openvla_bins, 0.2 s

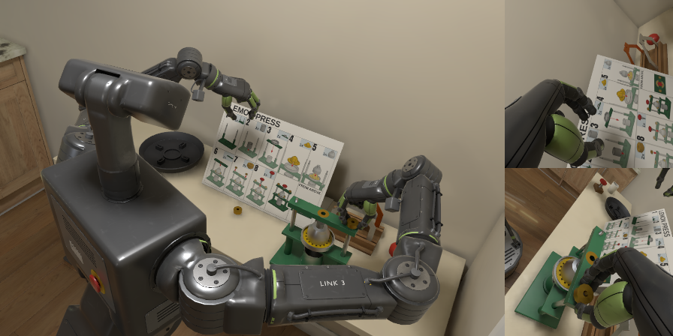R 251 132 1055, -6 78 62, -82 -40 42, 23, tips 15 27 125, 24 67 126, 6 64 126, -9 40 66, -21 39 60. L -29 -154 1232, 16 62 77, -99 14 8, 34, tips 14 -22 124, 24 -71 125, 6 -71 125, -10 -40 66, -21 -39 60. Base. Camera 977, 7 -78 -62

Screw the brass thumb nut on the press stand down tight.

128 128 128 128 128 128 16 129 141 122 128 121 125 128 124 125 128 129 126 128 129 127 128 128 128 128 128 128 91 128 128 128 128 128 128 128 128 128 128 128 128 128 128 128 128 128 128
